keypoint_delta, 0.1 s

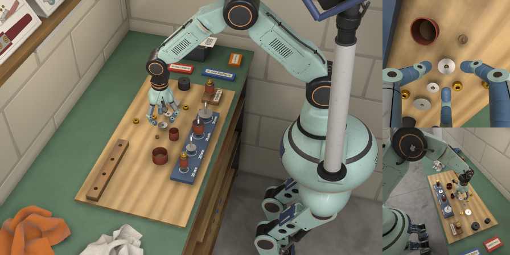R -108 1208 1318, 1 100 0, -95 1 31, 53, tips 0 -35 146, 30 17 147, -30 17 146. Base. Camera 1268, 0 69 72, 100 0 0

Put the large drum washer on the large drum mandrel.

R500519500491500503509500497t500503499i497498499m503498499 B500500500
